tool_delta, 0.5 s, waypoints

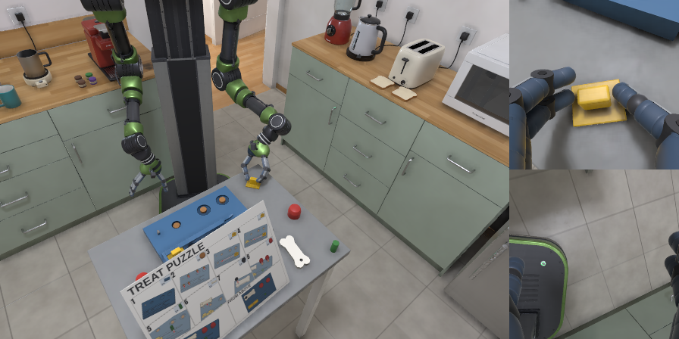R -419 1105 944, -15 92 -36, -87 -29 -39, 126, tips 0 -75 146, 12 74 147, -12 74 147. L 36 939 883, -15 64 -75, -90 22 37, 34, tips 0 26 146, 12 -25 147, -12 -25 147. Base. Camera 1826, 3 71 70, 100 -4 0

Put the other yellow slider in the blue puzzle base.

R500500500t500500500i500500500m500500500 L498500502501500499474t500487497i500510498m500511498 B500500500
